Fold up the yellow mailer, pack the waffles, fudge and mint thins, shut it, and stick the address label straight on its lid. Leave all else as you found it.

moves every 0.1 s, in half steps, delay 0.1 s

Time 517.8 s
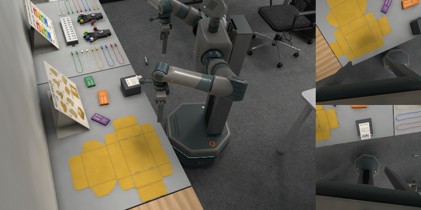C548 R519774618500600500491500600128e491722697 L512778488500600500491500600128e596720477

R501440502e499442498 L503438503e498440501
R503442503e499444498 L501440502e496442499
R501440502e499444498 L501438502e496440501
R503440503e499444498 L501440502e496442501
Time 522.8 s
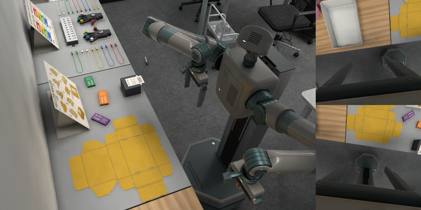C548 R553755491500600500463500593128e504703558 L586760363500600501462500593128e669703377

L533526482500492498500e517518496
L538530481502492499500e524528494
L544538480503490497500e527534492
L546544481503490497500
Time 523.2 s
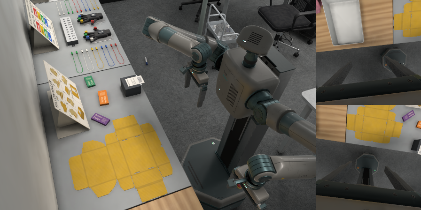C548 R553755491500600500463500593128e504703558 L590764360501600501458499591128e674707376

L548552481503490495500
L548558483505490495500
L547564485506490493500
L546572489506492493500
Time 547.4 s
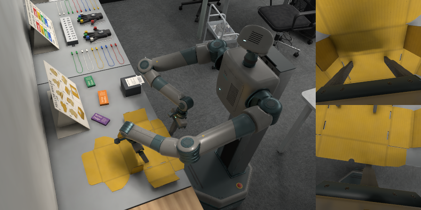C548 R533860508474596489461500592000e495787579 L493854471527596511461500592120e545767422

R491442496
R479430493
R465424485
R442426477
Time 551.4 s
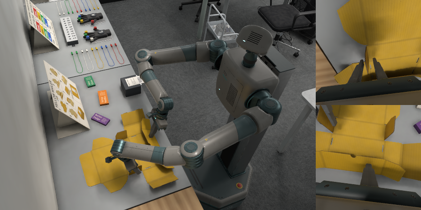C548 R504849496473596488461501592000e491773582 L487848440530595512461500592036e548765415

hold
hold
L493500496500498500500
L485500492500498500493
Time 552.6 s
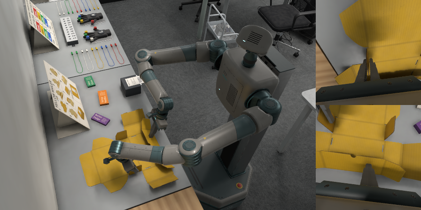C548 R504849496473596488461501592000e491773582 L485848439530595513460500592011e547765418

hold
L502498500500500500497
hold
L504498501e497494505
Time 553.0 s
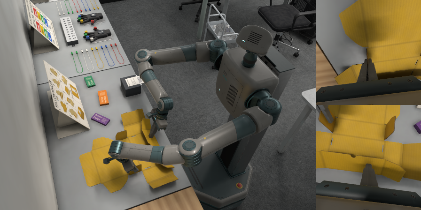C548 R504849496473596488461501592000e491773582 L485848440530594513460500592002e547765418

L508494502500500500504
L513490505
L522486510
L532480514
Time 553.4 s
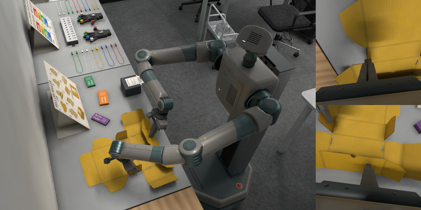C548 R504849496473596488461501592000e491773582 L486848439529595512460500592002e548763415

L540478520
L546480524502502499500
L543484525501504502504
L537490524500504508500
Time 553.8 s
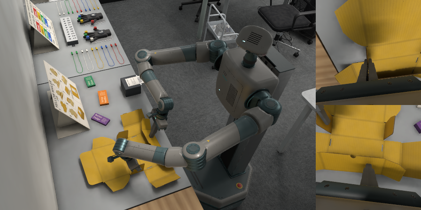C548 R504849496474596489461500592000e491773582 L491845441528595511459501591003e552761409

L532494522495504521500
L528498521490504531500
L526500521488504540500
L526504521487504544500e545474443
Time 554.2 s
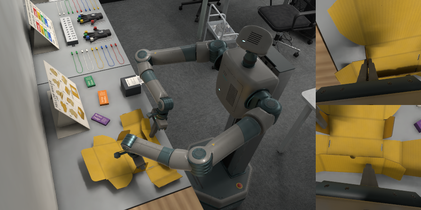C548 R504849496474596489461500592000e491773582 L494845442516599505459502591004e558757400

L526508521486504546500e541476450
L524514520485504544500
L524518520485504544500
L522522520485504544500
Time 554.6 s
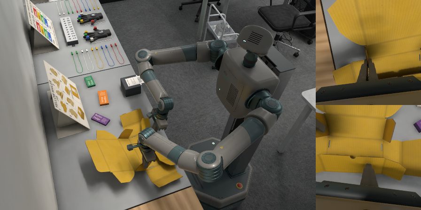C548 R504849496474596489461500592000e491774582 L497844443491599494458502591004e564752393

L520528517485506544500
L518530517485506544500
L517534516485506544500
L513536516485506544504
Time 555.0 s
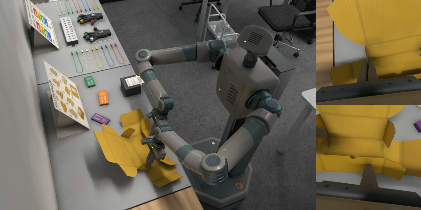C548 R504849496474596489461500592000e491774582 L500845445467593483458502591004e567755390

L511542515490506533500e504554501
L509548515495506519500e501544502
L507554514
R500510500500500498500 L508556510
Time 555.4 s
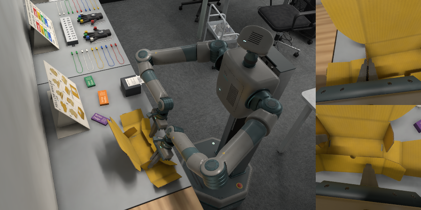C548 R504849496474596489462500592000e491773582 L502850446451584478459500591003e568761390

R500498500 L506546508500504498504
R500484500500498498500
R511468505
R524458510
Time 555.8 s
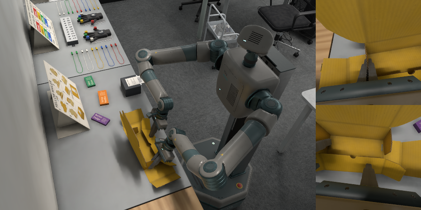C548 R504848496474596489461500592000e491772582 L503853447450584478459500591003e568764391

R545456517
R560462525
R568476531
R567492539
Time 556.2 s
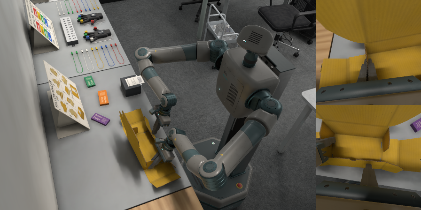C548 R511842499474596489461500592000e491770582 L503853447450584477459500591003e568764391

R549512562
R527528583500500498500
R504542602496498491500
R489550609492498484500e531512664
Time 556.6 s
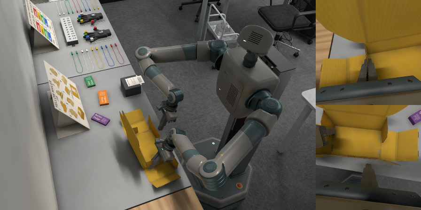C548 R517844508474596489461500592000e492772591 L503853447450584478459500591003e568764391

R484548599487498478500
R484542582486498480500
R488528555489498485500
hold
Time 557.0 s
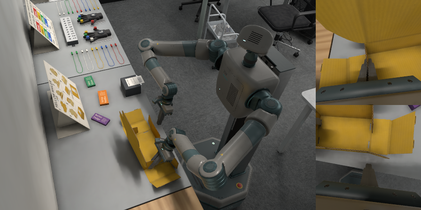C548 R515851523484597483460510591000e497773615 L503853447450584477459500591003e568764390

hold
hold
hold
hold
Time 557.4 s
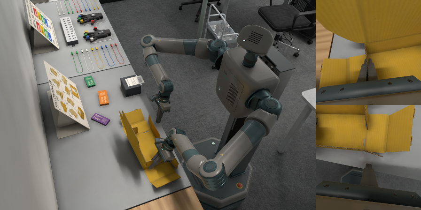C548 R514852525487597481460512591000e499773618 L503853447450584477459500591003e568764390

hold
hold
R502500500
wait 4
R478504507500494500500
R453508513500490500500
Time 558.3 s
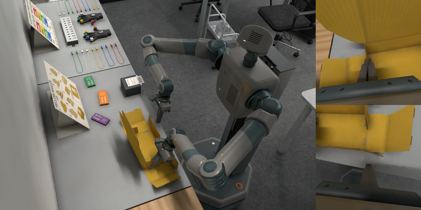C548 R515852525487597481460512591000e499773618 L503853447450584477459500591003e568764391

R433508514
R423506512500492498500
R421502501497496497500
R422498489493496496500
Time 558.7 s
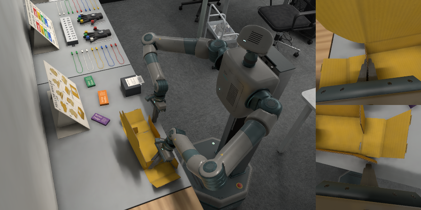C548 R505853527488597480456513589000e500771623 L503853447450584477459500591003e568764390

R425496471487498493500
R429496455486498490500
R440496434491498485500e477492451
R457496417499498479500
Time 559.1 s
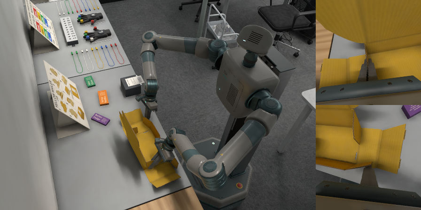C548 R494853523493597475455519587000e499770622 L503853447450584477459500591003e568764391

R481496401506498475500
R508496395511498472500
R537498402510498476500
R560500416509498482500
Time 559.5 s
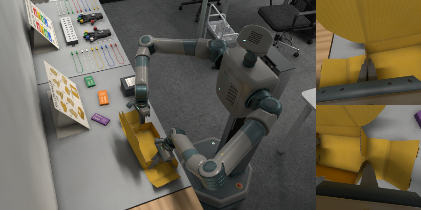C548 R491853509506597478457522587000e493770604 L503853447450584477459500591003e568764391

R573502440505498489500
R573504463
R556502481
R537502491
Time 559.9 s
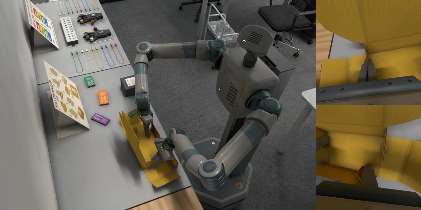C548 R502853499513597481457522588000e492771595 L503853447450584478459500591003e568764391

hold
R504500499
R478498505
R453496513
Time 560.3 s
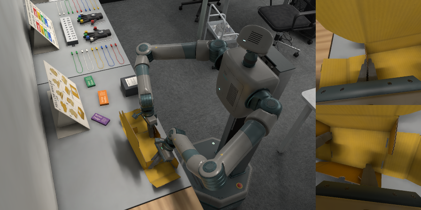C548 R505853499513597481457522588000e492772595 L503853447450584478459500591003e568764391

R429496536497500505500
R417494560495502511500
R417490586499502514500e514476578
R421482602503502511500e515468580
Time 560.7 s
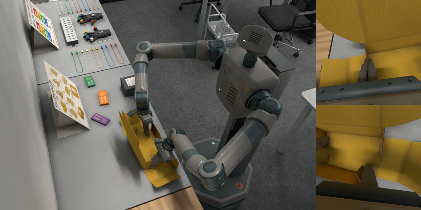C548 R495853504510597480457523587000e493770603 L503853447450584478459500591003e568764391

R426466605509500504500
R429450602510500500500
R429434596
R431430594
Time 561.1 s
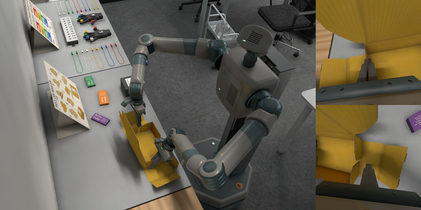C548 R483847519507598483457518588000e495764614 L503853447450584478459500591003e568764391

R434438599499500498500
R439458604495500495500
R447498598491500494500
R459536581489500493500
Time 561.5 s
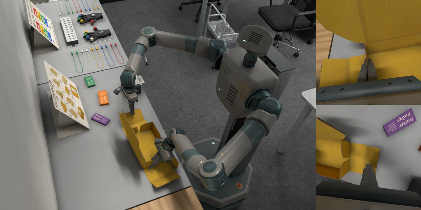C548 R472839534508598482457520588000e500760625 L503853447450584478459500591003e568764391

R475566551491500496500e519526532
R487574526493500496500e511532513
R496556509
R500532502498500500500
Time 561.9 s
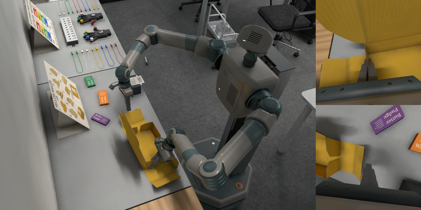C548 R468847543511597477457525587000e502765630 L503853447450584477459500591003e568764391

R500512498
hold
hold
hold
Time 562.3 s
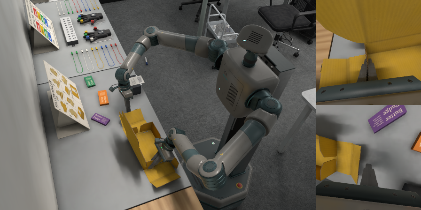C548 R468850543511597477457526587000e502765630 L503853447450584477459500591003e568764391

R506506485494500499500
R512514470491500496500
R520518451483500492500
R525518440482500491500
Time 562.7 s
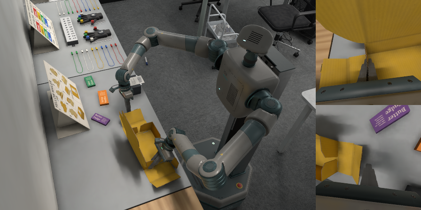C548 R469852540513595473458530586000e502767629 L503853447450584477459500591003e568764391

R529514435480500491500
R530510437480500491500
R526506447483500492500
R521512458487500493500
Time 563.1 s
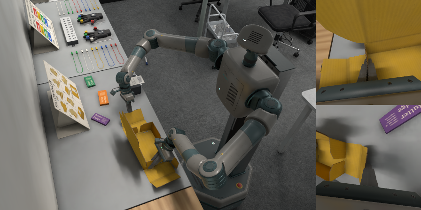C548 R473851532518591463460541582000e502771628 L503853447450584477459501591003e568764391

R516506467
R507484479
R506456485498500501500
R508446485496500499516e496476501
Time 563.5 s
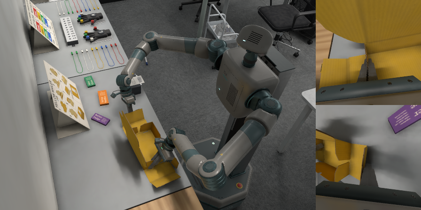C548 R475851527520590460460544580000e502772626 L503853447450584477459500591003e568764391

R509444482
R512448478495500497515
R513454474
R515458471496500499515
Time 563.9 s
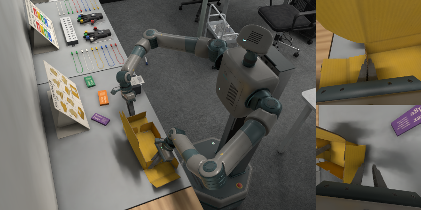C548 R476843525520589459461546580030e502768627 L503853447450584477459500591003e568764391

R517462465
R518466461500500500514
R519468457
R522470454504500501500
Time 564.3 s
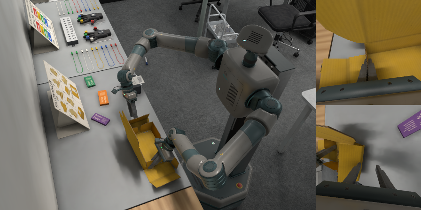C548 R479838520520589458461547579058e500766625 L503853447450584478459500591003e568764390

R527474443507500504500
R533480434511498505500e470478437
R534488428515500508500
R535492426517500508500
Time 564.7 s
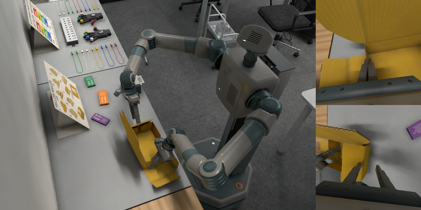C548 R483834511518591463460542581058e496763617 L503853447450584478459500591003e568764390

R533500434520500511500
R530508446521500514500
R523520465522502520500
R519528482522502526496
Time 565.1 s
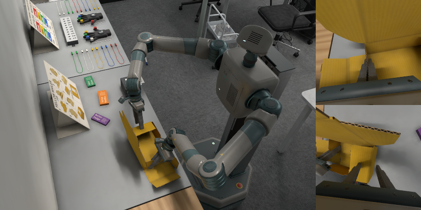C548 R488835502512595472457530585058e492760604 L503853447450584478459500591003e568764391

R517538496522504534500
R517540504521504540493
R518546509517504548500
R517548513512504550486
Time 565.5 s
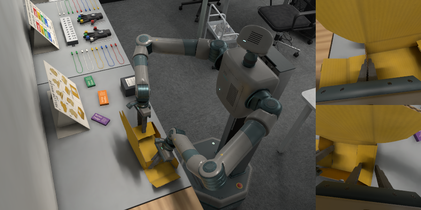C548 R491841502492598483455512589050e491759597 L503853447450584478459500591003e568764391

R515552516504504549500
R514554518498502541485
R507548520495502528500
R507544514495500513490
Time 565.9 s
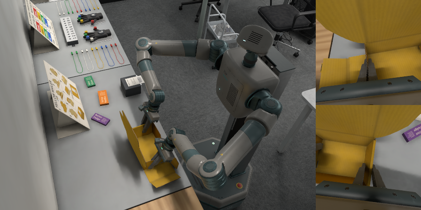C548 R492848505468594485456500590023e491763594 L503853447450584478460500591003e568764390

R499534514497500505490
R499530512498498500494
hold
R499514506500498498497
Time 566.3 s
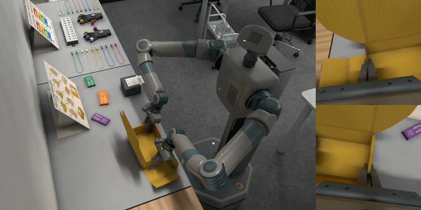C548 R492852507466592483456500590010e491767596 L503853447450584478460500591003e568764390

hold
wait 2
L500500500500500500500
hold
hold
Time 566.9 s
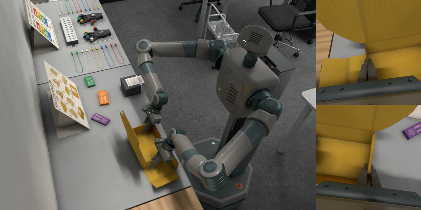C548 R492852507466592483456500590009e492767596 L503853447450584478460500591003e568764390

hold
L502498500
hold
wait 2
L500498502500500502522
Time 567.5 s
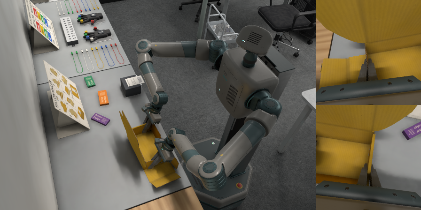C548 R492852507466592483456500590009e492766597 L503853447450584478460500591002e568764390

hold
hold
hold
L504496501500500498500
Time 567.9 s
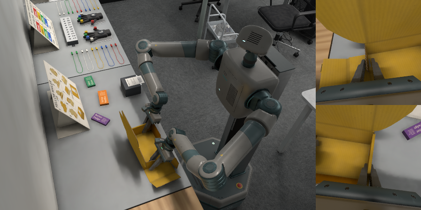C548 R492852507466592483456500590009e491766597 L503853447450584478460500591024e568764390

L507484504501502496500
L513464507
L518428511e501452494
L524400512503500497497e507432487
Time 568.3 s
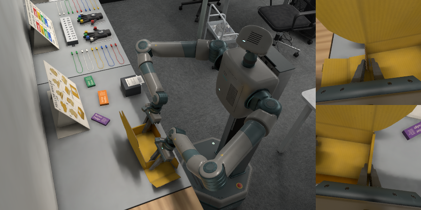C548 R492852507466592483456500590009e492766597 L504850448451584479460500592024e568761390

Re501506502 L529394515512500493500e519424480
L532408520522502485497
L533434523532502479500
L531454526539504475496
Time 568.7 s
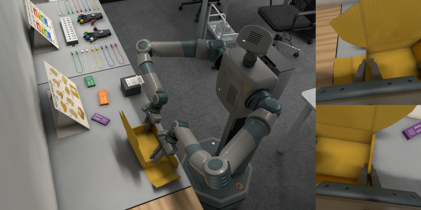C548 R492852507466592483456500590009e492767597 L508836450454588485461496592018e572750386

L526470529544504474500
L516474535546504474495
L496476550547504479500
L472478569548506483497
